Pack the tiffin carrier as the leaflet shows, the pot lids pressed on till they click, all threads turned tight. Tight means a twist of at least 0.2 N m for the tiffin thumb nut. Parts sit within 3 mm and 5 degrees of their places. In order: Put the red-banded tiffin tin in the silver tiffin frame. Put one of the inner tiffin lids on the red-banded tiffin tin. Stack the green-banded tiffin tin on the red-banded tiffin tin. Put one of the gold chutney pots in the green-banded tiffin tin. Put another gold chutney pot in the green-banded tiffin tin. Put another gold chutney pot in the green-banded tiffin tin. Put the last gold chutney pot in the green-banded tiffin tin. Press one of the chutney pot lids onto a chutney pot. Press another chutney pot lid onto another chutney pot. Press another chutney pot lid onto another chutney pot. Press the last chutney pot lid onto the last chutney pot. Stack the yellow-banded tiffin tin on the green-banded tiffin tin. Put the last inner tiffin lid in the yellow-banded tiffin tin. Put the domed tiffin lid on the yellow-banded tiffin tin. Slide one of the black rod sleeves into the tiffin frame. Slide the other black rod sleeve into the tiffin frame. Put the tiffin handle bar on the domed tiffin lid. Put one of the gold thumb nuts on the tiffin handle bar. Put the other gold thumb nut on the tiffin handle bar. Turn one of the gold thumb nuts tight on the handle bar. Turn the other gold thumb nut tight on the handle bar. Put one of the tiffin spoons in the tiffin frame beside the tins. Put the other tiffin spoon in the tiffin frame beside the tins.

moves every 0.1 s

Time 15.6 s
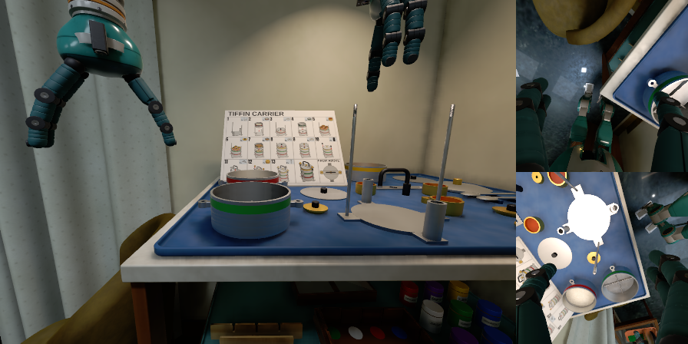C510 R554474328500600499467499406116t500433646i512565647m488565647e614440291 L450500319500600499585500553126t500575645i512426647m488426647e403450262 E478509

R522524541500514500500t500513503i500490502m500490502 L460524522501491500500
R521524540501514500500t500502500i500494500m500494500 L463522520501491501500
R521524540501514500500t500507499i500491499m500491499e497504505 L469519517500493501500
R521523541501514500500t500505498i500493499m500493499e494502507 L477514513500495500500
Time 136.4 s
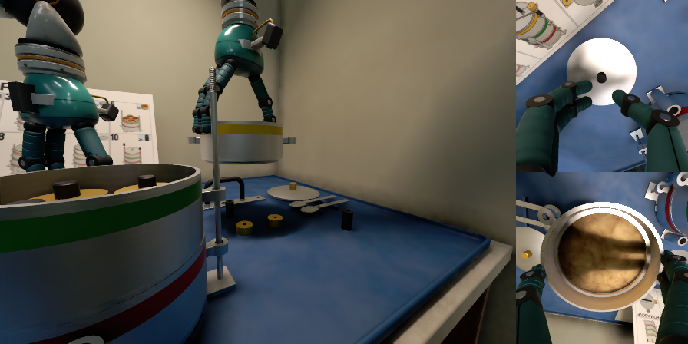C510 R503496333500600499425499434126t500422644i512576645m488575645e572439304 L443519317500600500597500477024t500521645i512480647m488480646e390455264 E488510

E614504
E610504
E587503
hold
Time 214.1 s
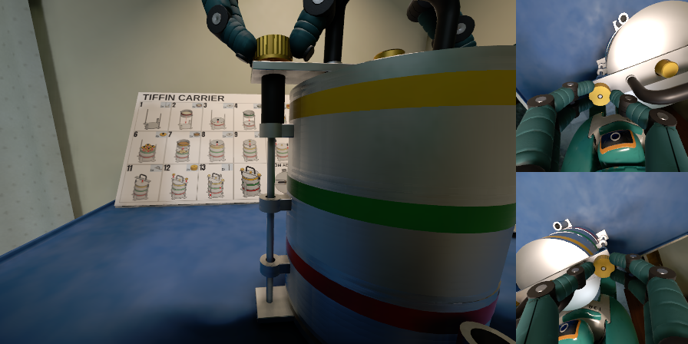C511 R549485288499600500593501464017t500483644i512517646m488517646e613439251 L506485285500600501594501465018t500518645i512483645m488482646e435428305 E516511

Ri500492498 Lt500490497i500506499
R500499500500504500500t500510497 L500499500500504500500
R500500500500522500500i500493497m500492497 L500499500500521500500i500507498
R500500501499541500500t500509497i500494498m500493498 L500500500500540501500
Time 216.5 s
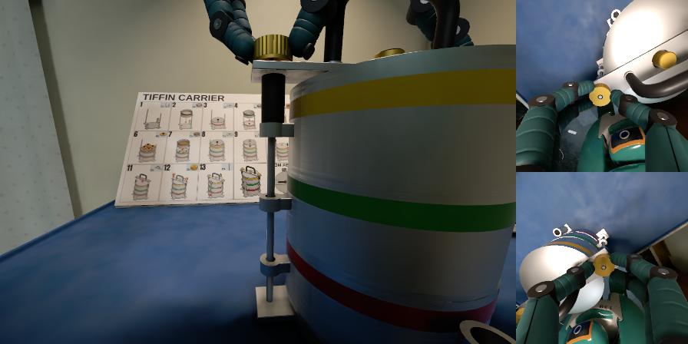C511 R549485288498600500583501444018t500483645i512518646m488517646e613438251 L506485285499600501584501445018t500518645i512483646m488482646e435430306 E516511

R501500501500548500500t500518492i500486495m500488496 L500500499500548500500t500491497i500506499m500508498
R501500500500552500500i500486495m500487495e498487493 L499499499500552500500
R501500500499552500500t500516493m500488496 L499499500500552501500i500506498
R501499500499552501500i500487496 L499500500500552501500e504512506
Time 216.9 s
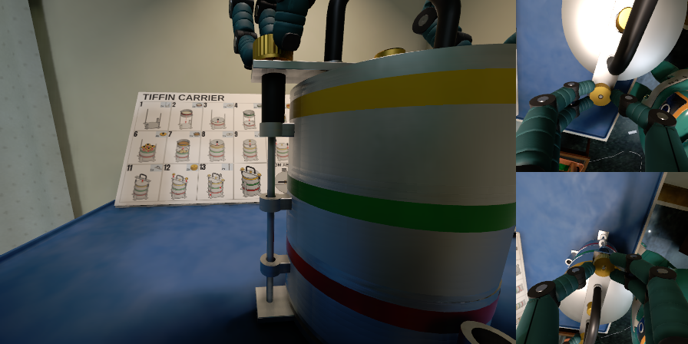C511 R549485288499600500521500402017t500483644i512517646m488517645e612434248 L506485284500600501523501403018t500518645i512484646m488483647e436435309 E516511

R501500500499552501500t500515494i500488496m500489497 L499500500500552501500t500492497i500505498m500506498
R501500499500552500500t500512495i500491497m500492497 L499499500500551501500t500494498i500503499m500505499
R501500499500552500500t500504499i500497499m500497499 L499500501500552501500t500498500i500501500m500502500
R501500499499544500500t500499500i500501500m500501500e498490494 L500500501500545500500t500501500i500499500m500499500e503511505
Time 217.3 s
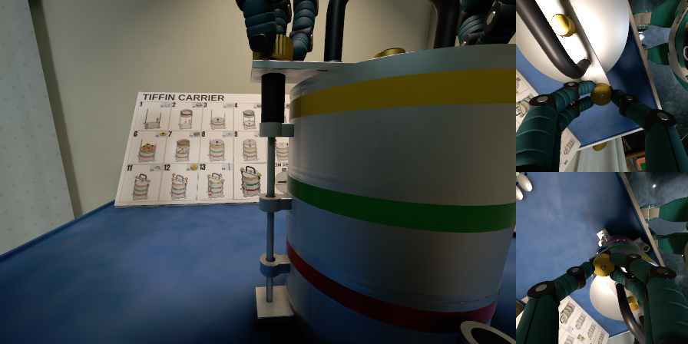C511 R550485288499600500456500410018t500482645i512517646m488517646e612430246 L506485284500600501457501410019t500519646i512483646m488483647e439442312 E516511

R500500499499509500500t500498500i500502500m500502500 L500500500500509500500t500502500i500498500m500498500
R499500500500471500500t500497500i500504500m500503500 L500500500500471500500t500503500i500496500m500496500
R500500500501452500500m500503500 L501500500500452500500t500504500i500495500m500495500
R499500500501449500500i500502500 L501500500500448499500e495485493
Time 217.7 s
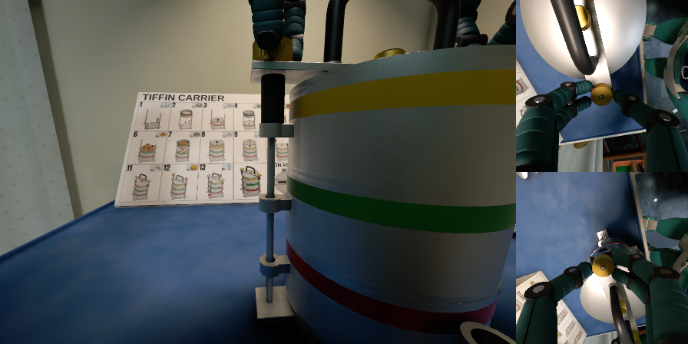C511 R550485288498600500486500401025t500479645i512521646m488520646e612431247 L506485285499600501488501401027t500523646i512479646m488478647e438440311 E516511

R499500500501448500500t500498500i500501500m500502500e501507504 L501500500500448499500i500497500
R499500500500448499500t500503501i500497501m500497501 L500499500500448499500t500494500i500504501m500506500
R499499500501448499500 L501499500500449499500m500506500
R499501500500448500500t500504500i500496500 L501501500500449499500i500505500e497486492
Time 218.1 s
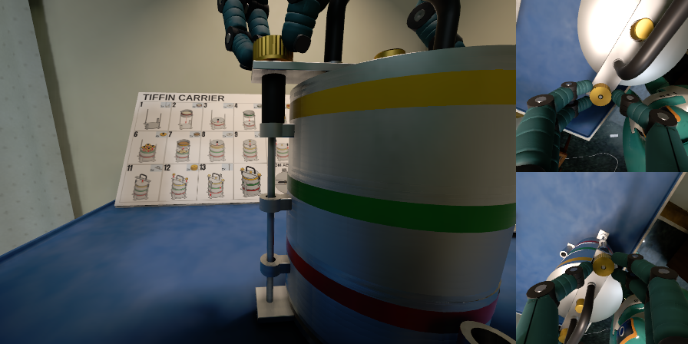C511 R549485288499600500559501419022t500480646i512520647m488519647e612435249 L506485285500600501560501420022t500520646i512481647m488481647e436434308 E516511

R500500499500449500500t500503499m500498499 L500500501500448500500t500497499m500503499
R500500499501456500500t500507497i500494498m500495498e500507504 L500500500500455500500t500494497i500504498m500506497
R500500500501491500500t500511496i500492497m500492497 L500500500500491500500
R500500501500529500500t500509497i500493498m500494498 L500500500500529500500t500496498i500502499m500505498
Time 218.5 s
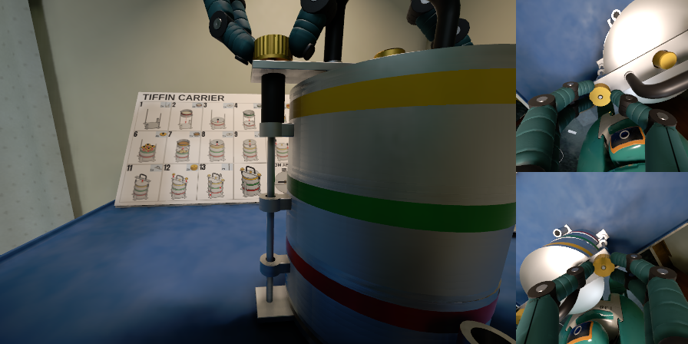C511 R549485288498600500586501450019t500482645i512518646m488517646e613438251 L506485285499600501587501451019t500518645i512483646m488482646e435429306 E516511

R501500501499548500500i500494498 L500499499500548500500t500495498i500503499e502512507
R501499500499552500500t500507498 L500499499500552500500t500493497i500505498m500506498
R501499500500552501500e498488493 L499499500500552501500t500491497m500507498
R501500500500551501500i500495499 L499499500500552501500e503512506
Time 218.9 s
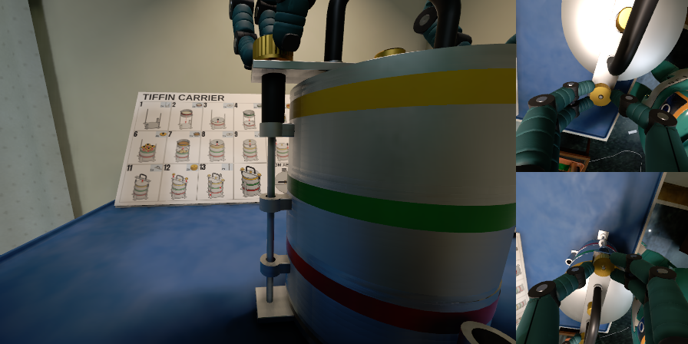C511 R549485288498600500530500405018t500482645i512518646m488517646e612434248 L506485284500600501532501405018t500518645i512483646m488482646e437435309 E516511

R501500500499551500500 L499499500500552501500i500505498
R501500500499552500500t500506498i500496499m500496499 L499499500500551500500t500493498i500504499m500506499
R501500499500552500500t500502499i500499499m500499499 L499499501500551500500t500498499i500501499m500502499e505513505
R501500499500545500500t500499500i500501500m500501500 L500499501500545501500t500501500i500499500m500499500
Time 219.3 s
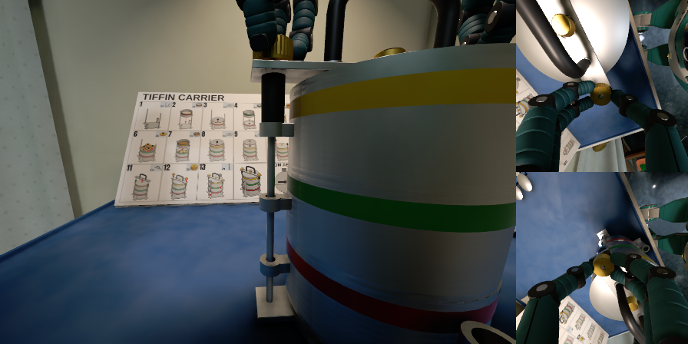C511 R550485288499600500448500414020t500481646i512518646m488518646e612430246 L506485284500600501450501413019t500519645i512483646m488483646e438441312 E516511

R500500499500510500500t500498500i500502500m500502500 L500499500500510501500t500502500i500498500m500497500
R499500500500471500500t500497500i500504500m500503500e501503502 L500500500500471500500t500503500i500496500m500496500
R499500500500452500500t500496500i500505500m500504500 L501500500500452499500t500503500i500496500m500496500
R499500500500448500500i500503500 L501500500500448499500e495483492
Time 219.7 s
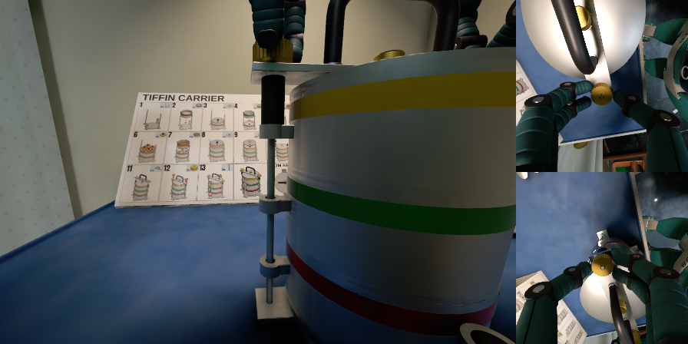C511 R549485288499600500476500403026t500478646i512521646m488520646e612431247 L506485285500600501478501402025t500522645i512480646m488479646e438440311 E516511

R499500500500448500500t500497500 L501501500500448499500m500498500
R500499500501448500500t500505499i500496500m500496500e501509505 L501500500500448499500t500496500i500503501m500504500
R499499500501448500500t500506499 L500500500500448499500t500495500
R499500500501448499500t500505500i500496500 L500500500500449500500t500495500m500505500
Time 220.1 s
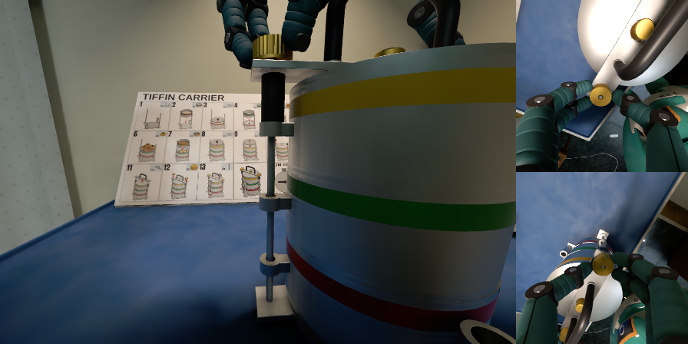C511 R549484288498600500550501414023t500480645i512520646m488519646e613435249 L506485285500600501552501415023t500520645i512480647m488480647e436433308 E516511

R499501500501448499500t500502500i500499500m500499500e501509505 L500500500500448500500t500497499i500502499m500502499e497485492
R500500500500456500500t500508497i500493498m500494498 L501500501500455499500t500491497i500506498m500507498
R500500500500491500500t500515494i500487496m500489496 L500499500500491499500t500486494i500511496m500511496
R500501500500529500500t500517492i500486495m500487495 L500500500500529500500t500486494m500512496
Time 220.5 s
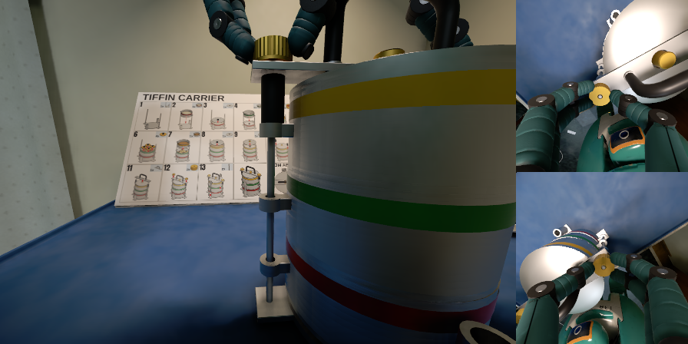C511 R549485288499600500583501444018t500483645i512518646m488517646e613438251 L506485285500600501584501446018t500517645i512483646m488482646e435430306 E516511

R501500500500548500500m500487496e499489494 L500500500500548501500i500510497m500512496e504511506
R501500500499552501500t500515494i500488496m500488496 L499499500500552501500t500487495m500511496
R501500500499552501500i500489496 L499499500500552501500t500488496m500510497
R501500500499552500500m500489496 L499500500500552501500i500508497e503513507
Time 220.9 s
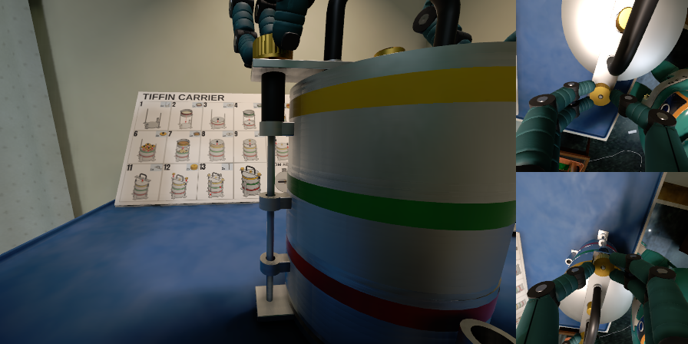C511 R549485288498600500521500402017t500483645i512517646m488516646e612434249 L506485284499600501523501403017t500518645i512484646m488483646e437435309 E516511

R501500500499552500500t500514495i500490497m500490497 L499500500500552500500t500488496
R501500499500552500500t500511496i500493498m500492498e498489493 L499499500500552500500t500491497i500505498m500506498
R501500499500552500500t500504499i500497499m500497499 L499500501500552501500t500497499i500502499m500502499e505514506
R501500499500544500500t500499500i500501500m500501500 L500500501500545501500t500501500i500499500m500499500
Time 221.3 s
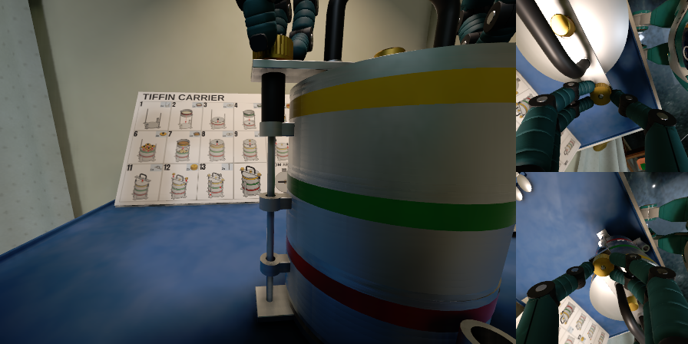C511 R550485288499600500448499415018t500481645i512517646m488517646e611430246 L506485284500600501450501414019t500519645i512483646m488483646e438441312 E516511

R500500500500509500500t500498500i500502500m500502500 L500499501500509500500t500502500i500498500m500498500
R500500500500471500500t500497500i500504500m500503500 L500500500500471500500t500503500i500497500m500496500
R499500500500452500500m500503500 L501500500501454500500t500503500i500496500m500495500e496483493
R499500500500448500500t500498500 L501500500500450499500t500503499m500497500
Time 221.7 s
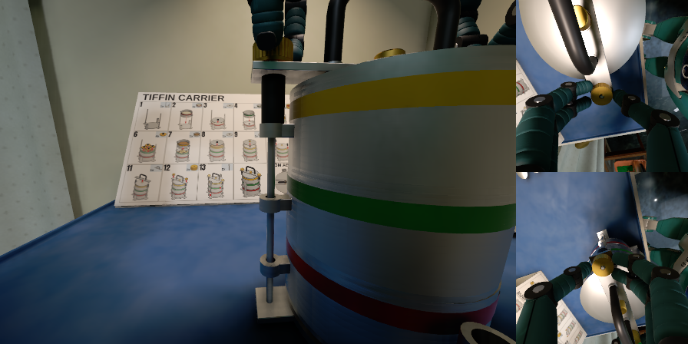C511 R549485288498600500486500401025t500478645i512521646m488520646e612431247 L506485285499600502486502401026t500522646i512480646m488479646e438439311 E516511

R499500500500448500500i500502500m500502500e501508505 L501500499500449499500m500498500
R499500500501448499500t500504500i500497500m500497500 L500500500500449499500t500495500i500503500m500504500
R499500500501448500500 L501500500500450499500t500496500
R499500500500448500500 L501500500500450499500m500504500e497486492
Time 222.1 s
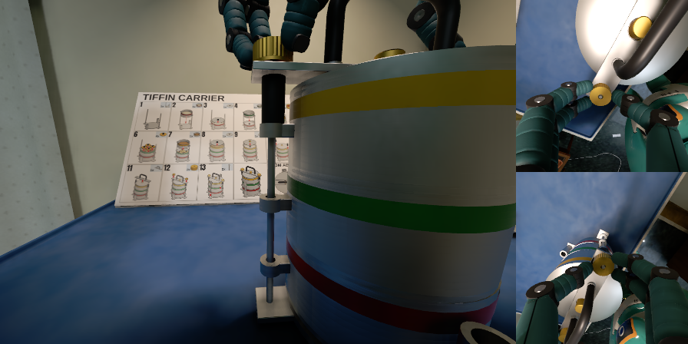C511 R549485288498600500559501419022t500480645i512520646m488518646e613436249 L506485284500600501557501418022t500520645i512481646m488480647e436434308 E516511

R500500500500449500500t500501500i500501500m500501500e500508505 L501500501500450500500t500498500i500501500
R500500499501452499500t500507497i500495498m500496498 L500499501500453499500t500490496i500507498m500508497
R500499500501469500500t500514494i500490496m500490496 L500499500500470499500t500482493i500513496m500514495
Rt500517492i500487495m500487495 L500500500500489500500t500481492i500514495m500516494
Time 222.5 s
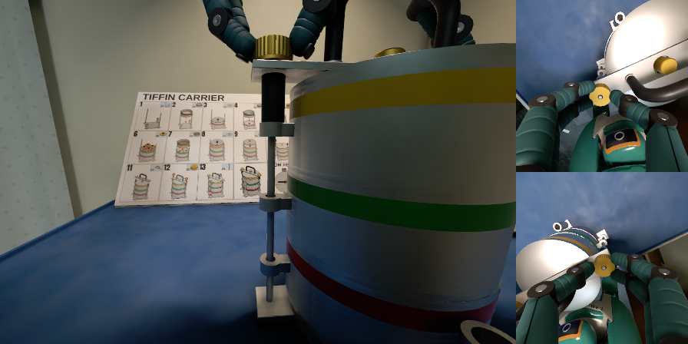C511 R549485288498600500593501462018t500483644i512518645m488517645e613439251 L506485285500600501591501460017t500517644i512484646m488482646e435429305 E516511

R500500500500498500500t500514494i500489497m500489497 Lt500484493i500511496m500514495
Rt500515494i500489497m500488496 Lt500489496i500507498m500510497
R500499500500504500500t500512495i500491497m500490497 L500500499500504500500t500491496i500506498m500509497
R500499500500522500500i500491497 L500500499500521500500t500491497
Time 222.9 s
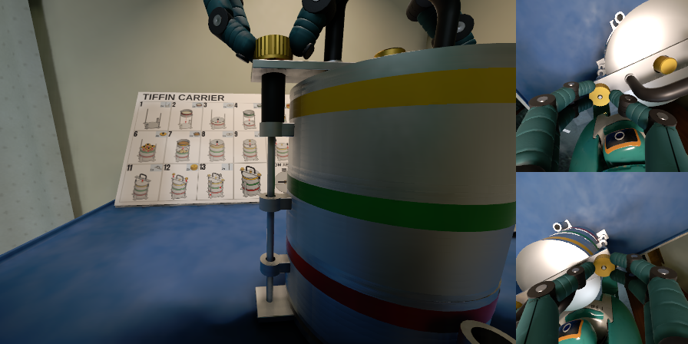C511 R549485288499600500590501457018t500483644i512518645m488517646e613439251 L506485285500600502589501455017t500517645i512483646m488482646e435429305 E516511

R500500500500540500500m500491497 L499500499500539501500t500492497m500508498
R501500500500549501500t500511496i500492498e499489494 L499500499500548501500e502511506
R501500500499551501500 L499500500500550501500i500506498
R501500500499552500500 L499500500500551500500
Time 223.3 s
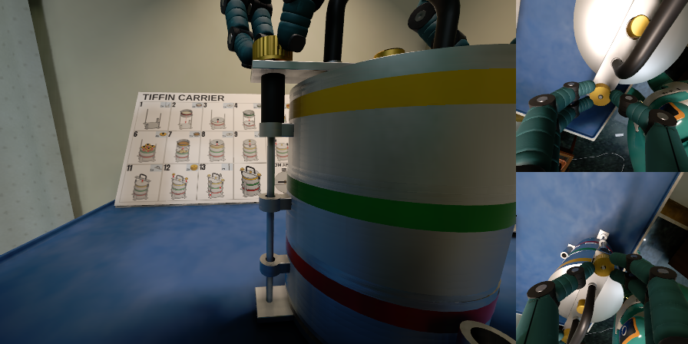C511 R549485288498600500548501413018t500482645i512517646m488517646e613435249 L506485285500600502547502412018t500518645i512484646m488482646e436434308 E516511

R501500500499552500500 L499500500500551501500e504514507
R501500500500552500500i500493498m500492498 L499500500500550501500
R501500499500552500500t500509497i500494498m500494498e498488493 L499500500500550501500t500494498i500504499m500505498e503513505
R500500499500551500500t500503499i500498499m500498499 L499500501500550501500t500498500i500501500m500502500
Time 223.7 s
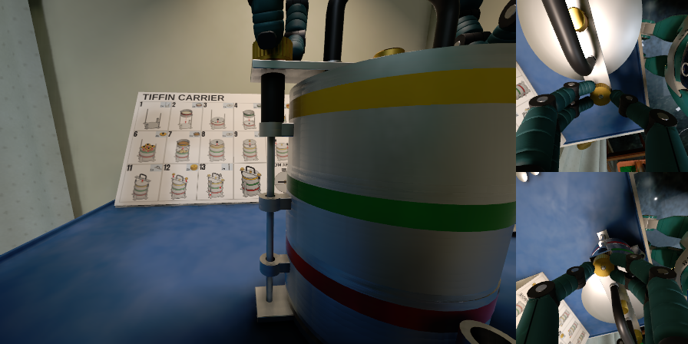C511 R550485288499600500465500406018t500482645i512517646m488517646e612431247 L506484284500600502465501406018t500519645i512484646m488482646e438440311 E516511

R500501499500544501500t500499500i500501500m500501500 L499500500500544501500t500501500i500499500m500499500
R500501500500509501500t500498500i500502500m500502500 L499501500500508500500t500502500i500498500m500498500e500501500
R500501500500471500500t500497500i500504500m500504500 L500501500500470499500t500503500i500497500m500496500
R499501500500452499500e501507505 L501501499500452499500t500503500i500496500m500496500
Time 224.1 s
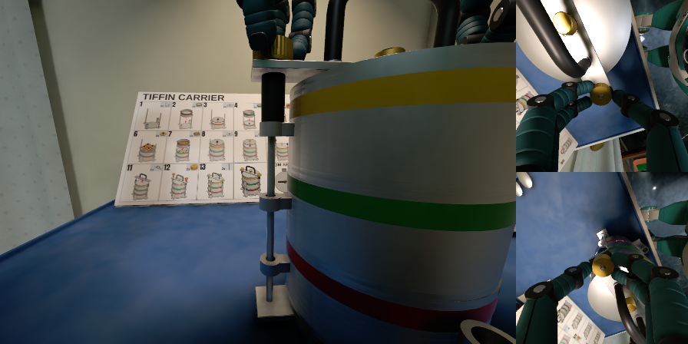C511 R550485288498600500468500405024t500479645i512520646m488520646e612431246 L506485284500600502469502405024t500521645i512481646m488480647e438441312 E516511

R499500500500448499500 L501501499500449500500
R499499500501448500500t500498500 L501500500500448499500m500498500e496485493
R499500500501449500500t500503500i500498501m500498501 L501499500500448499500t500496500i500503500m500505500
R499500500501449500500t500504500i500497501m500497501 L500499500500448499500
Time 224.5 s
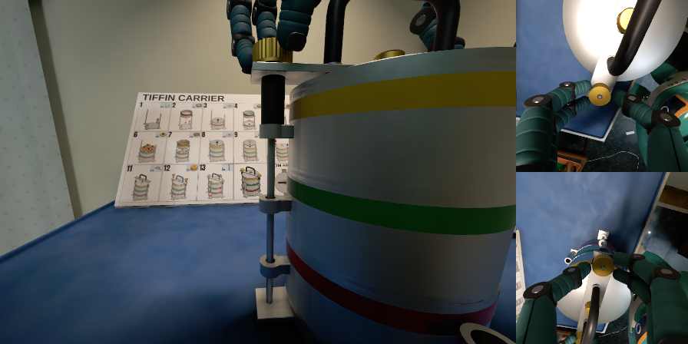C511 R549485288498600500533501406026t500478645i512521646m488521646e613434248 L506485284500600502535502406026t500522645i512479646m488478647e437435309 E516511

R499501500500448499500 L501501501500448499500t500496500e496486492
R500500500500448499500t500499500i500501500m500501500e500508505 L501500501500449499500t500499499i500501500m500502499
R500500499500455500500t500507497i500494498m500494498 L500500500500455499500t500492497i500505498m500507497
R500499500501491500500t500515494i500488496m500488496 L500499499500491500500t500486494i500510496m500512495
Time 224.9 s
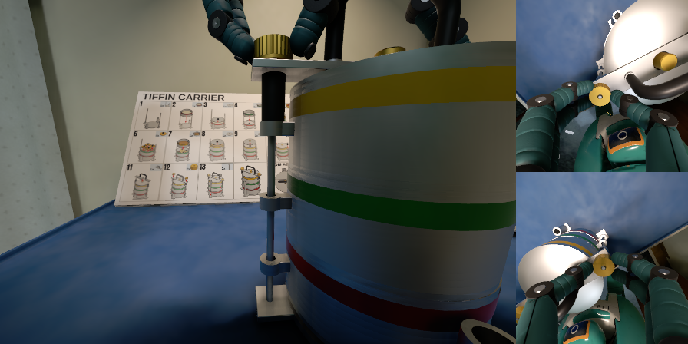C511 R549485288498600500589501454020t500481645i512519646m488518646e613438251 L506485285500600502590501456019t500518645i512482646m488482646e435429306 E516511

R500500500500529500500t500521491i500483494m500483494 L500500499500530501500t500484494i500512496m500513495
R500500500499548500500 L500500499500548501500t500485494i500512496e503513508
R501500500499552501500m500486495 L499500499500552500500t500484493i500513495m500514495
R501500500500552501500t500517493i500487495m500487495e499488493 L499499500500552500500t500485494i500513496e502512505
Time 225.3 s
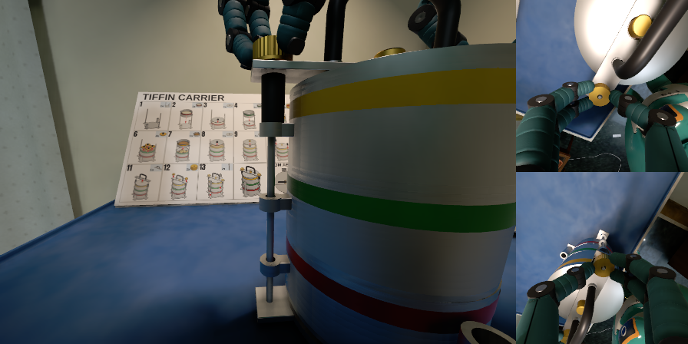C511 R549485288498600500540501408017t500483644i512517646m488517646e613436249 L506485284500600502541501409017t500517644i512483645m488482646e436434308 E516511

R501500500500552500500t500516494i500488496m500488496 L499499500500552501500i500512496m500513496
R500500499499552500500t500515494i500489496m500489496 L500499500500551501500
R500500499499552500500t500512495i500492497m500492497 L500500500500552501500t500489496i500509497m500509497e505513506
R501500499500552500500t500504498i500497499m500497499 L499500500500552501500t500496499i500503499m500503499
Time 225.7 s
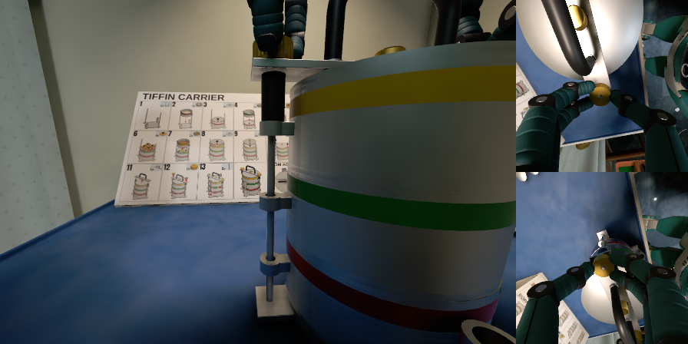C511 R550485288499600500474499403017t500482645i512517646m488516646e612431247 L506485284500600501475501403017t500517645i512483646m488483646e438439311 E516511

R500500499500545500500t500499500i500501500m500501500e498490494 L500499500500545501500t500501500i500499500m500499500
R500500500500509500500t500498500i500502500m500502500 L500500500500509500500t500502500i500498500m500498500
R500500500500471500500t500498500i500504500m500504500 L501500500500471499500t500503500i500497500m500497500
R500500500500452500500t500498500 L501500500500452499500i500496500m500497500e495486494
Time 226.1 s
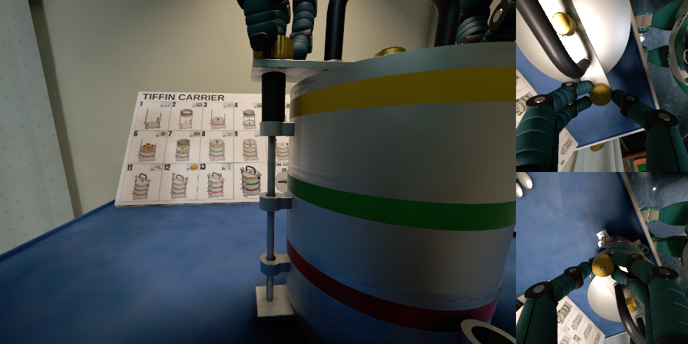C511 R550485288499600500459500409023t500479645i512519646m488519646e612430246 L506485284500600502460501408022t500520645i512481646m488480646e438441312 E516511

R499500500500448500500m500503500 L501500500500448500500t500502500i500497500
R499500500501448500500 L500500500500448500500t500502500e496483492
R499501500501448500500t500503501i500497501m500497501e501509505 L500500500500448499500t500497500i500503500m500504500
R499500500500448500500 L501499500500448499500m500505500
